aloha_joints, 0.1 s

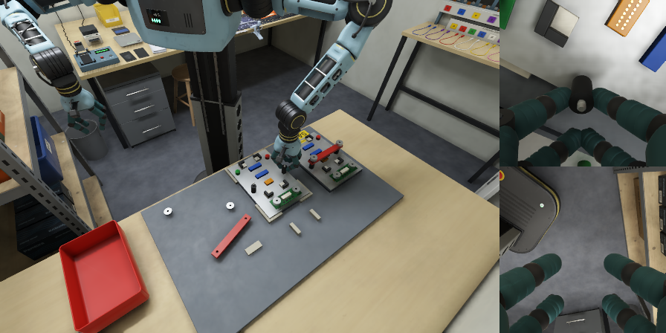R joints 64 72 -89 130 70 -82 113, 324 -256 193, -7 -6 -100, 61 -79 0, 31, tips 19 -23 131, 19 24 131, -19 24 131, -19 -23 131. L joints 50 92 -107 123 -125 49 -54, 207 384 68, -9 2 -100, -16 -99 -1, 11, tips 18 13 130, 19 -15 131, -19 -7 130, -19 4 130. Torso joints 868. Base. Camera 810 428 716, -64 -19 -75, -27 96 -1
[0.865, 1.610, -1.869, 2.150, -2.189, 0.848, -0.943, 0.10, 0.018, 0.013, 0.130, 0.019, -0.015, 0.131, -0.019, -0.007, 0.130, -0.019, 0.004, 0.130, 1.123, 1.258, -1.555, 2.275, 1.229, -1.435, 1.967, 0.28, 0.019, -0.023, 0.131, 0.019, 0.024, 0.131, -0.019, 0.024, 0.131, -0.019, -0.023, 0.131, 0.868, 0.000, 0.000, 0.000]

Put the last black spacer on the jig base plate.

[0.850, 1.578, -1.879, 2.117, -2.208, 0.825, -0.923, 0.00, 0.018, 0.001, 0.126, 0.019, 0.004, 0.123, -0.019, 0.010, 0.120, -0.019, -0.014, 0.120, 1.122, 1.258, -1.555, 2.275, 1.229, -1.435, 1.968, 0.28, 0.019, -0.024, 0.131, 0.019, 0.023, 0.131, -0.019, 0.023, 0.131, -0.019, -0.023, 0.131, 0.868, 0.000, 0.000, 0.000]
